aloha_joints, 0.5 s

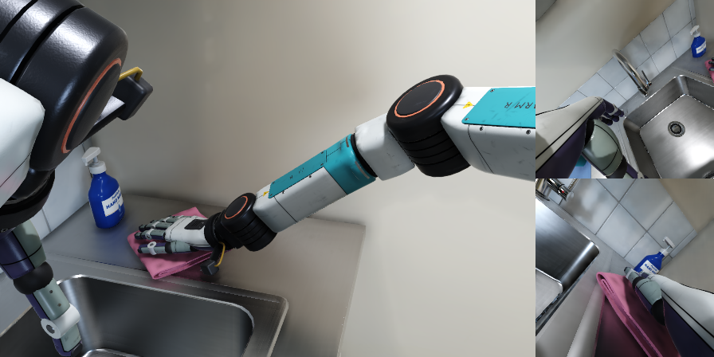R joints 69 54 -106 61 0 -17 107, 657 -476 882, 34 -8 -94, 91 -20 35, 25, tips 55 104 75, 27 139 93, 4 149 98, -17 141 94, -40 120 81. L joints 94 16 -77 100 58 -97 78, 528 -53 1203, 0 0 -100, -100 0 0, 93, tips 15 10 122, 21 -103 119, 4 -105 123, -13 -106 119, -28 -102 98. Torso joints 503. Camera 264 107 1438, 29 -83 -49, -95 -30 -5
[1.632, 0.286, -1.345, 1.746, 1.004, -1.694, 1.357, 1.00, 0.015, 0.010, 0.122, 0.021, -0.103, 0.119, 0.004, -0.105, 0.123, -0.013, -0.106, 0.119, -0.028, -0.102, 0.098, 1.208, 0.938, -1.855, 1.060, -0.008, -0.296, 1.861, 0.27, 0.055, 0.104, 0.075, 0.027, 0.139, 0.093, 0.004, 0.149, 0.098, -0.017, 0.141, 0.094, -0.040, 0.120, 0.081, 0.503]

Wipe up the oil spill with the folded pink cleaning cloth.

[1.632, 0.283, -1.346, 1.738, 1.004, -1.691, 1.353, 1.00, 0.015, 0.010, 0.122, 0.021, -0.103, 0.119, 0.004, -0.105, 0.123, -0.013, -0.106, 0.119, -0.028, -0.102, 0.098, 1.248, 0.865, -1.949, 0.949, 0.118, -0.225, 1.815, 0.12, 0.055, 0.104, 0.075, 0.026, 0.136, 0.096, 0.005, 0.143, 0.105, -0.018, 0.141, 0.094, -0.039, 0.120, 0.081, 0.503]
